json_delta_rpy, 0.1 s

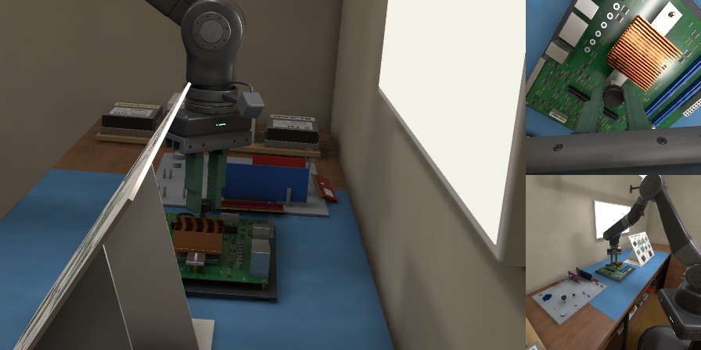R 458 -379 838, 0 0 -100, -99 -14 0, 22. Base. Camera -111 -1315 1171, 56 79 -26, 83 -56 7

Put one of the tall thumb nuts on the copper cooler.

{"arm": {"position": {"x": -0.3, "y": 0.5, "z": 0.4}, "grip": 0.09}}
